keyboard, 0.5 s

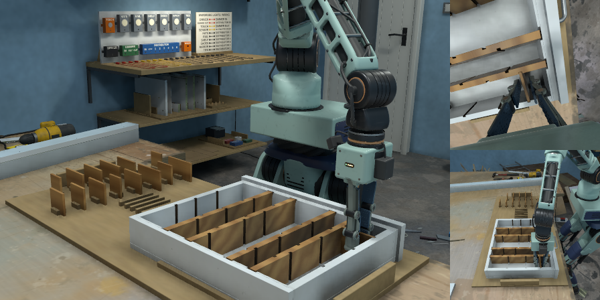R 251 422 926, 0 100 0, 71 0 70, 24. Base. Camera 1268, 0 26 96, 100 -1 0

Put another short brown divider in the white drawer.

> a12 r49 w10
